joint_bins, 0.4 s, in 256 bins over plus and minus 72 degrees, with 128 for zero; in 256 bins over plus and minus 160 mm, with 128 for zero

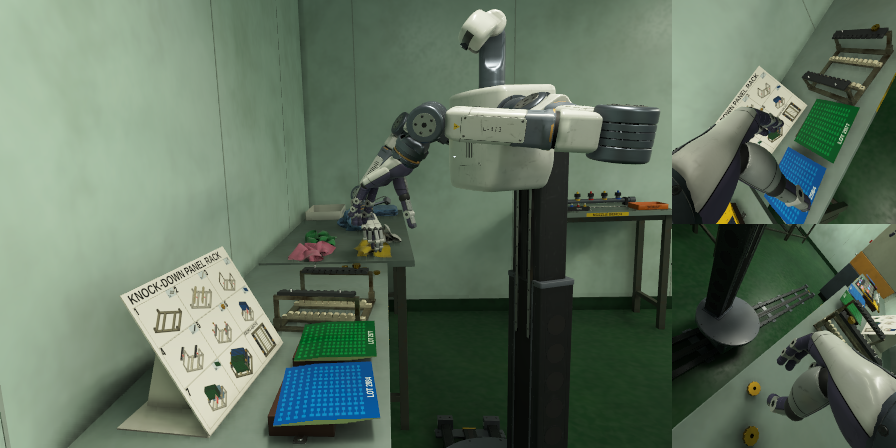R joints 22 95 -79 84 150 -57 -141, 223 -541 931, 0 1 -100, 0 100 1, 42, tips 15 18 124, 23 75 126, 6 75 125, -10 40 66, -21 39 60. L joints 55 77 -51 116 96 -61 -17, 477 294 1174, 0 0 -100, -64 77 0, 96, tips 15 12 123, 21 -106 124, 4 -106 125, -13 -107 122, -28 -104 102. Torso joints 872. Base. Camera 816 1234 1336, -24 -96 -16, -97 25 -5

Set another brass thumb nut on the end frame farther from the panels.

125 115 126 114 130 130 122 113 128 128 128 128 128 128 128 128 128 128 128 128 128 128 128 128 128 128 128 128 128 128 255 128 128 128 128 128 128 128 128 128 128 128 128 128 128 128 128 128 128 128
